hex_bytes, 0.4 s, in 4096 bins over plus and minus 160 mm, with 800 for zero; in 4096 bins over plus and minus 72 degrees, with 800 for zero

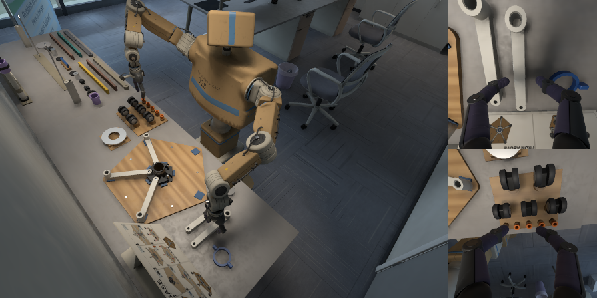R -390 878 1109, 0 100 0, -59 0 81, 47, tips 0 -32 146, 0 32 147. L 46 1003 411, 0 100 0, 70 0 -71, 46, tips 0 32 146, 0 -31 147. Base. Camera 1067, 7 76 64, 100 -9 0

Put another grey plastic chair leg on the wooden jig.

806805804800800800A048008008008008008007C97AE8A47FD80F80ED5E80073D7CA8009017BA800800800
